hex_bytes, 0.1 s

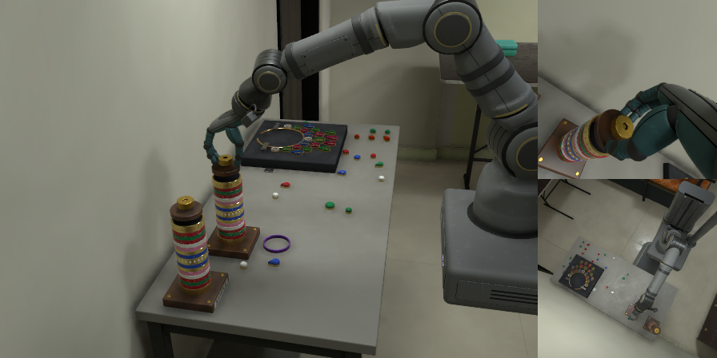R -106 498 1007, 2 100 0, -90 2 44, 38, tips 13 14 104, 18 65 105, 3 65 105. Base. Camera 709, -2 48 88, 100 4 0

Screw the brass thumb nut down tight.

8008008008057F456F86C800800800800800800800800800800800800
